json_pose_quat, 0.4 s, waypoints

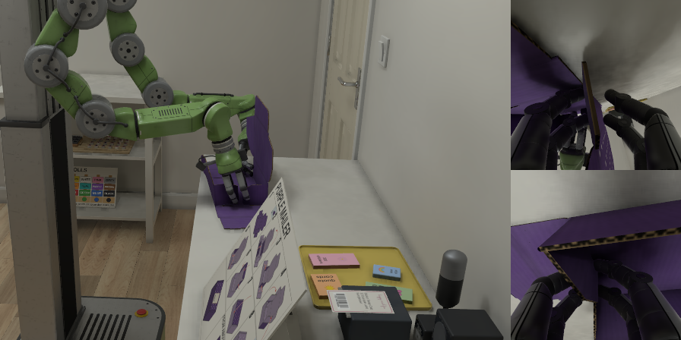R 468 -101 25, 33 1 -94, -5 100 0, 0, tips 17 -8 145, 18 4 145, -18 4 144, -18 -8 145. L 514 119 34, 16 -80 -58, 97 2 25, 23, tips 18 18 147, 18 -21 147, -18 -14 145, -18 18 147. Base. Camera 472 -1681 689, 2 94 -34, 100 0 5
{"right": {"position": [0.468, -0.101, 0.025], "rotation": [0.168, -0.026, 0.985, 0.003], "gripper": 0.000, "thumb": [0.017, -0.008, 0.145], "index": [0.018, 0.004, 0.145], "middle": [-0.018, 0.004, 0.144], "ring": [-0.018, -0.008, 0.145]}, "left": {"position": [0.514, 0.119, 0.034], "rotation": [0.396, 0.660, 0.595, -0.232], "gripper": 0.023, "thumb": [0.018, 0.018, 0.147], "index": [0.018, -0.021, 0.147], "middle": [-0.018, -0.014, 0.145], "ring": [-0.018, 0.018, 0.147]}, "base": [0.000, 0.000, 0.000]}

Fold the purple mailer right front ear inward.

{"right": {"position": [0.469, -0.101, 0.013], "rotation": [0.161, -0.026, 0.987, 0.004], "thumb": [0.018, 0.022, 0.124], "index": [0.018, -0.037, 0.110], "middle": [-0.019, -0.036, 0.112], "ring": [-0.018, 0.035, 0.112]}, "left": {"position": [0.510, 0.117, 0.028], "rotation": [0.401, 0.660, 0.592, -0.231], "gripper": 0.044, "thumb": [0.018, 0.026, 0.147], "index": [0.018, -0.037, 0.151], "middle": [-0.018, -0.026, 0.147], "ring": [-0.018, 0.026, 0.147]}}
